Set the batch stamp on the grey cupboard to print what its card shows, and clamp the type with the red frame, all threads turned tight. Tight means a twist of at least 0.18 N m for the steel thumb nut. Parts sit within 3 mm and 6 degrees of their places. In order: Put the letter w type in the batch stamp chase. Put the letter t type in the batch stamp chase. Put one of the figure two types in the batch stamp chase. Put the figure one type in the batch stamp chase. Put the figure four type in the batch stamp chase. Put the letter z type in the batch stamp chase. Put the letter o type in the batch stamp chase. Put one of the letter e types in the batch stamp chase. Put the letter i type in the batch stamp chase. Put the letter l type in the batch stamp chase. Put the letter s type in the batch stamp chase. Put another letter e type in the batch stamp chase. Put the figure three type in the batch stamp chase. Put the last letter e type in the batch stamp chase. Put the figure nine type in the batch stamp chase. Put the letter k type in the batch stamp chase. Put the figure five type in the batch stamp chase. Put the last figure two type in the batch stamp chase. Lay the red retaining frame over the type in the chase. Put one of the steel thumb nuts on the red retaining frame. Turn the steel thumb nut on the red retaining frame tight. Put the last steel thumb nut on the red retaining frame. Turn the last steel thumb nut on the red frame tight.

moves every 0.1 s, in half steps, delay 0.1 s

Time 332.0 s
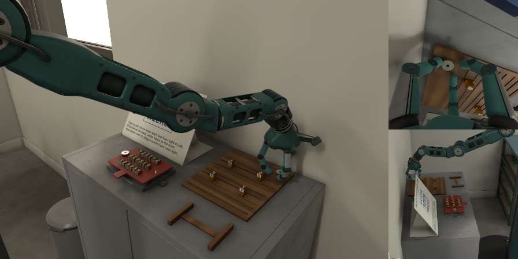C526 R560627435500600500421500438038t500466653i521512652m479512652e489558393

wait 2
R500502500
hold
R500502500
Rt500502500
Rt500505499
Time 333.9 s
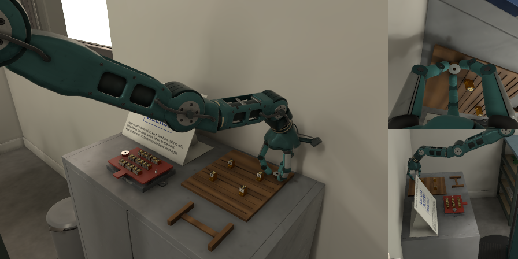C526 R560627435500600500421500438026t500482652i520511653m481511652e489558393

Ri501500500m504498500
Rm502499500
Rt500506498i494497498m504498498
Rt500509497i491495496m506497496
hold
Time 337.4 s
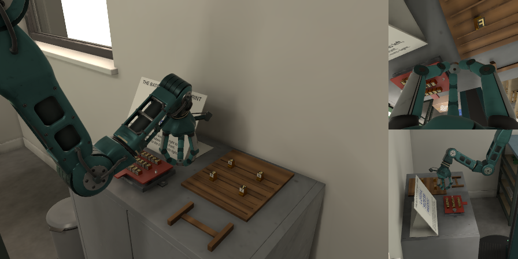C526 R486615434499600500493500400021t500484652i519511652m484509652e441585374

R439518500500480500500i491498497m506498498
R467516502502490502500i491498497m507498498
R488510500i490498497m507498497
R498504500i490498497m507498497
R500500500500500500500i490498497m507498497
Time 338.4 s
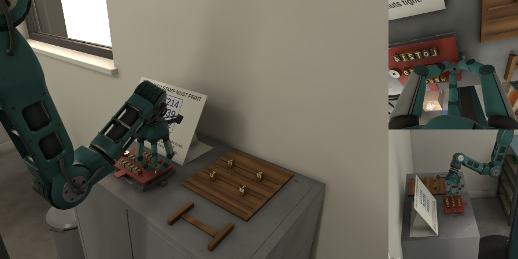C526 R468618433500600500514500401021t500484652i519511653m484509652e433587368

Ri491498496m506498497
Ri491498496m506498497
R500502500i491498497m506498498
R500504502i491498497m507498498
R500508502i491498497m507498498
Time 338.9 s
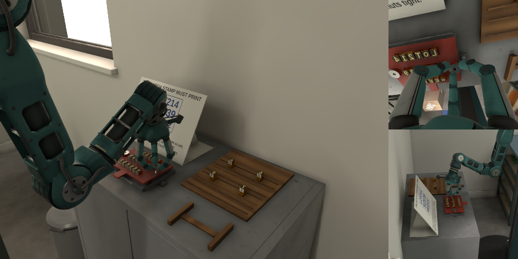C526 R468619434500600500514500401021t500484652i519511652m484509652e433587368

R500510500i490498496m507498497
R500510500i490498497m507498497
R500508500i490498496m507498497
R500508500i491498497m505499498
Ri491498497m505499498
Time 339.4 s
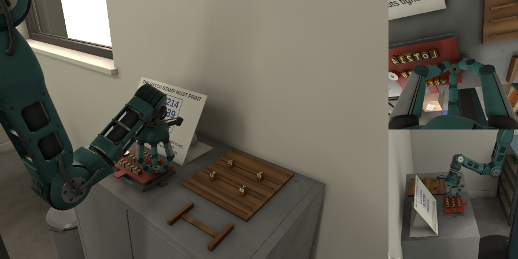C526 R468621434500600500514500401021t500484652i519511653m484509652e433587368

R502504498i491498497m506498497
R502502498i491499497m508498497
Ri492499497m507498497
Ri492499497m507498497
Ri492499497m507498497
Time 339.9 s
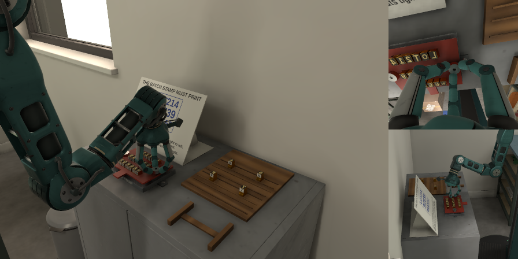C526 R468622434500600500514500401021t500483652i518511652m484509652e432587368

Rt500503499i495499499m504499499
Rt500501500i499500500m501500500
Rt500499500i501500500m499500500
Rt500498500i501501500m499501500
Ri502501500m498501500
hold
Rt500499500i500500499
Rt500499500i499499500
R500498500
R500492500t500499499
R500486500t500499500
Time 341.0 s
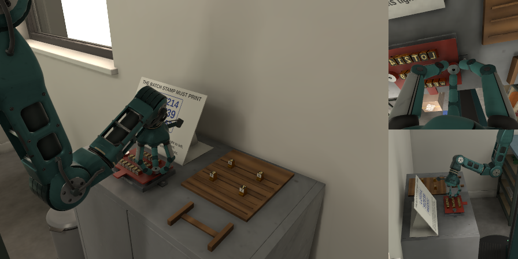C526 R468622434500600500514500401026t500480653i519511652m481511653e432587368

R500484500t500499500
R500486500t500499500
hold
hold
hold
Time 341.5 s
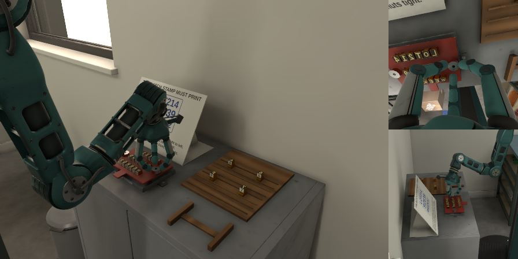C526 R468618434500600500514500401027t500478652i519511653m481511653e433586368

R502500500500472500500t500505500i495497500m505497500
R502500500500444500500
R502500500500430500500i495497500m505497500
R500500500498428500500t500502499i496498498m504498498
R500500500498428500500t500508496i489494494m511494494
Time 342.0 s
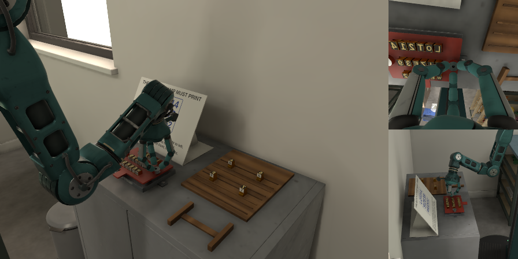C526 R468619434500600500544500410017t500483652i515509653m485508653e436586371

R500500500500432502500t500501500i498499499m503499499
R500508500500456502500t500505498i493496497m507496497
R500516500500492500500t500508496i489494494m511494494
R500514498500546500500t500498502i504502503m496503503
R502508496498590500500
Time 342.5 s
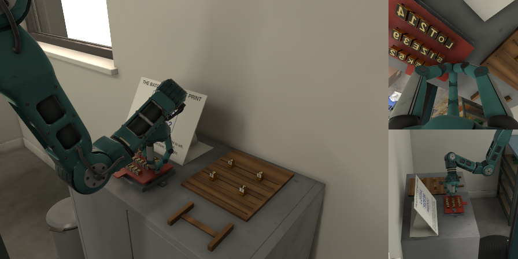C526 R468620434500600500578500438001t500489650i507504649m494504649e441584376

R502508496498614500500t500495504
R501508496500620500500
R500510498500620500500i506504503m494504503
R500508498500612500500t500498501i507504504m492504504
R498500498500574500500i508505504m491505504
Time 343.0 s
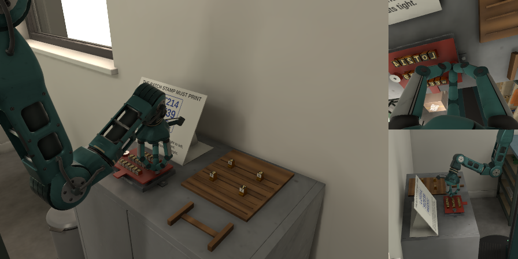C526 R469620434500600500498500400005t500486653i508505650m493504650e432587367

R498492500500524500500i509505504m491505504
R500494500500460500500i508505504m492505504
R502496500500412500500t500501499i505503502m497502501
R502498500502388500500i498499499m502499499
R502498500502384500500i496498498m504498498
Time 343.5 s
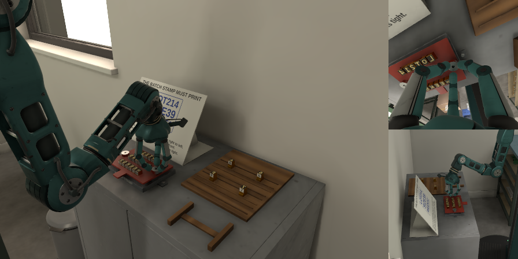C526 R468619433500600499497499400020t500484653i517510655m483510654e432587368

R502498500500382500500
R502500502500390500500
R500508502500430500500
R500516500500480500500
R500514500500542500500
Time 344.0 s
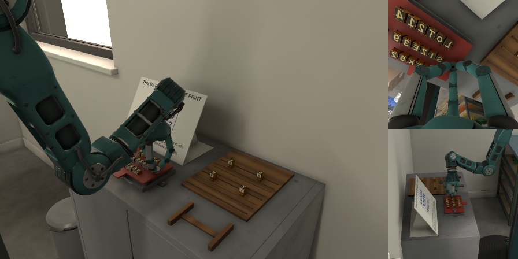C526 R469619434500600500578500437014t500485652i514508653m487508653e441584376

R500510500500590500500
R500510500500614500500
R500510500500620500500i499499500
R500510500500620500500
R500508500500612500500
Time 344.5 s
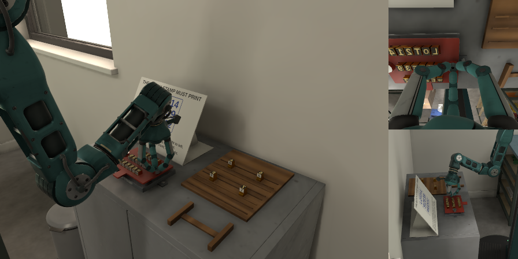C526 R469620433500600499519499402014t500485652i513508653m487508652e434586369

R500500502502574498500
R500492502502524498500t500500501m501500501
R500492500500460498500
R500496500500412500500
R502498500500388500500
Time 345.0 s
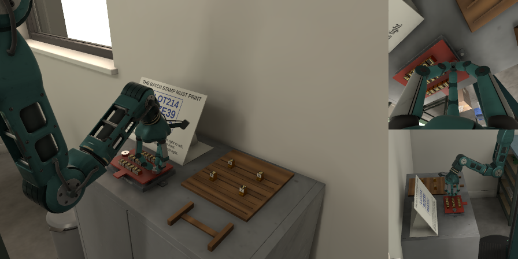C526 R468619433500600499478500402013t500485653i513507653m487507653e430587366

R502498500500384500500
R502498502500384500500
R502500502502392502500
R502500502502430502500
R500498500500472500500
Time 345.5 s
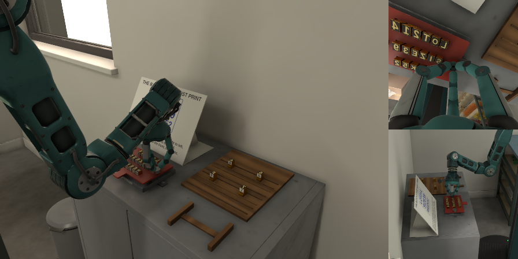C526 R468619433500600500571500429012t500485653i512507653m488507653e440584375

hold
R500500500500500500500
hold
hold
hold
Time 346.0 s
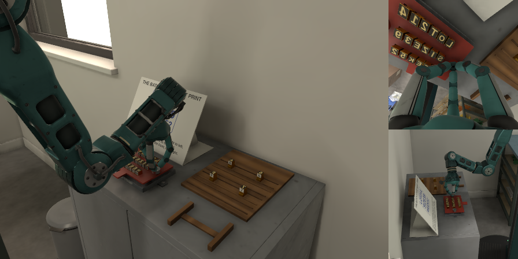C526 R468618434500600500579500439012t500485653i512507653m488507653e441584377

hold
R500508498
R498516498500508500500
R498516498500546500500
R500514502500588500500m498501501
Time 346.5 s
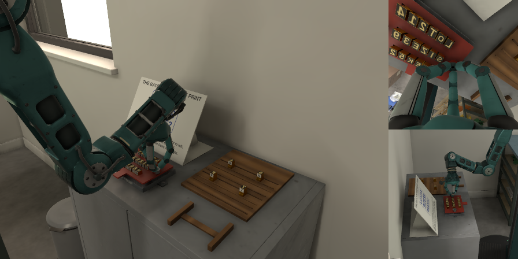C526 R469619433500600500579500438012t500485653i512507653m488507652e441584376

R499512504500612500500t500500499
R500512502500618500500
R500512502500620500500m497502502
R500510502500612500500i501500500
R502502502502572498500
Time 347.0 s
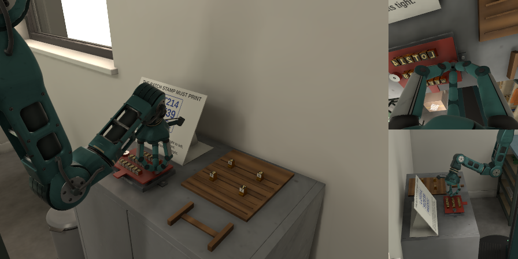C526 R468620433500600499497499400012t500485652i512507652m489507651e432587367

R502494502500522498500m496502503
R500494502500460498500
R500496502500412500500
R500498500500388500500m501499499
R502498500500384500500
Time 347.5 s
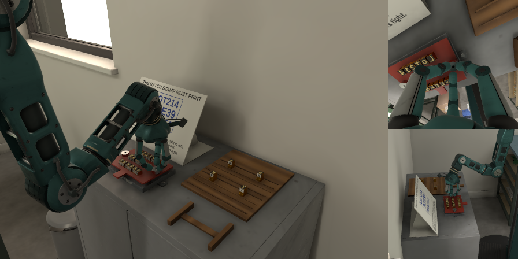C526 R468619433500600499497499400015t500485652i513508653m485509654e432587367

R502498500500382500500
R502500502500390502500
R502508502502428502500
R500516500500480500500
R500514498500542500500
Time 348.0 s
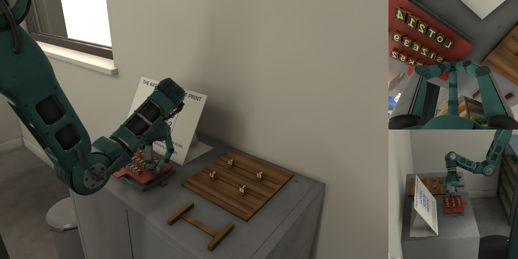C526 R469619434500600500578500437014t500485652i513508653m487508653e441584376

R500510498500590500500
R500510500500616500500m500500501
R500510502500620500500
R500510502500620500500t500502499i497498498m502499499
R500508502500612500500t500505498i493496496m506497497
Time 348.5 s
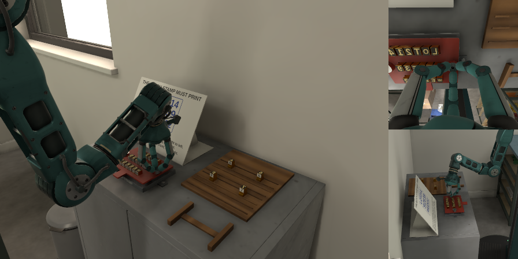C526 R469620433500600500519500402013t500485652i513508652m487507652e433586369

R500500502502574498500t500507497i490494495m508495496
R500492502502524498500t500508497i489494495m510494495
R500490502500462498500t500507497i489493494m511494494
R500492502500412500500i490494494m510494494
R500492502502388500500t500504498i492495496m507496496
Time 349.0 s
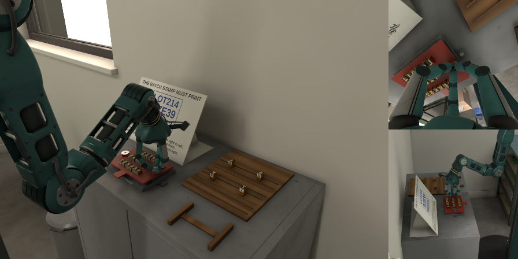C526 R468620433500600499478499402010t500487651i512507652m488507652e430587366

R500492502502382500500t500503498i494497496m505497497
R500494502502382500500t500501499i496497497m504498498
R500500500500390500500t500495502i505503502m495503503
R502510500500430500500
R502516500500480502500t500497502
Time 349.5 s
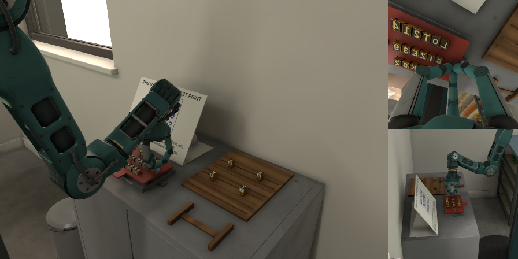C526 R468619433501600500564500423003t500489650i508504649m492505649e440585375

R500514500500542502500
R500512500500590500500i502501502
R500512500498614500500m498501502
R500512500500620500500i503502502
R498512500500622500500i504502503m497501503
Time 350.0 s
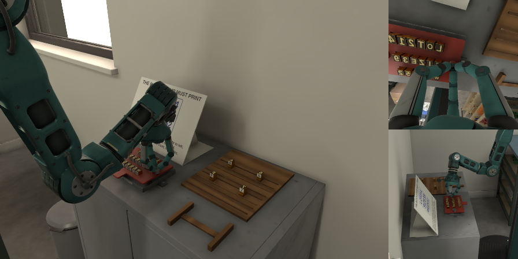C526 R469620434500600500539500408010t500485652i511506651m488507651e436586371

R498510500500612500500
R500502500502574500500i504503503m497502503
R500496500502524500500i505503503m496502503
R500496500500462500500
R500498500500412500500i502501500m497502501
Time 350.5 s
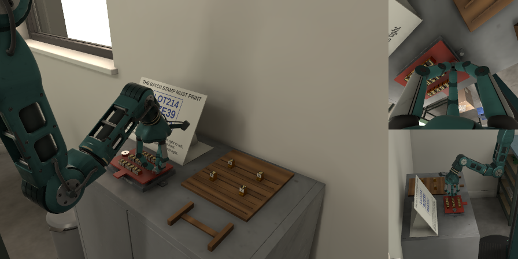C526 R468619433500600500468500405013t500485652i513508653m488507653e430587366

R502498500500388498500i499499499m500500499
R502498500502384498500i498499498m501499498
R502498502502384500500i498499499
R502498502500390502500
R502498502500428502500
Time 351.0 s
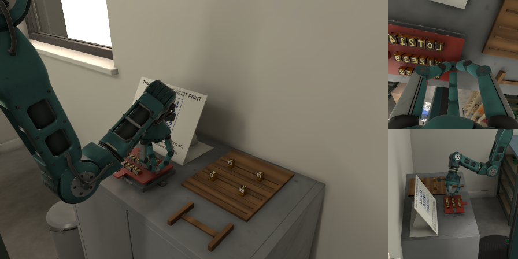C526 R468619433501600500556500417014t500485653i514508653m487508652e437585373

hold
R498500500500496500500
R498500498
hold
hold
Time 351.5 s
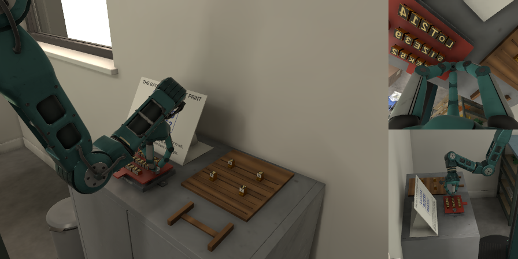C526 R468619434500600500579500439013t500485653i513508652m487508652e441584377

hold
R500510500
R500518500500508500500
R500514500500546500500
R500510500498590500500
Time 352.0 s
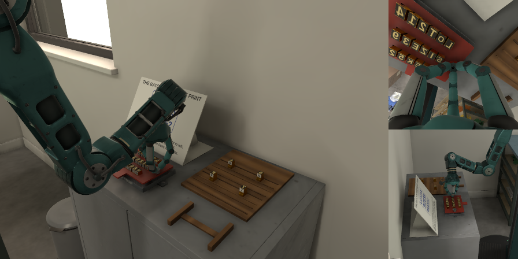C526 R469620434500600500578500437013t500485652i513507652m487508652e441584376

R500510500498612500500m501500501
R500510500500618500500
R500510500502620500500
R500508500502612500500
R500500500500572498500
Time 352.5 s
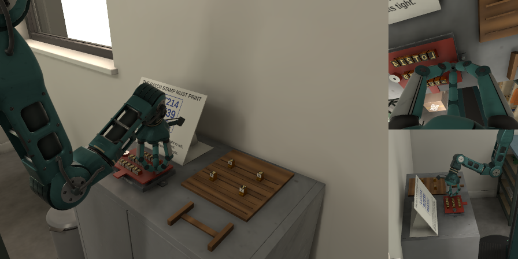C526 R469620433500600500497500400013t500485652i513507652m487508652e432587367

R500494502500522498500
R500494502500460500500
R500496500500412500500
R502496498500388500500
R502498500500382500500
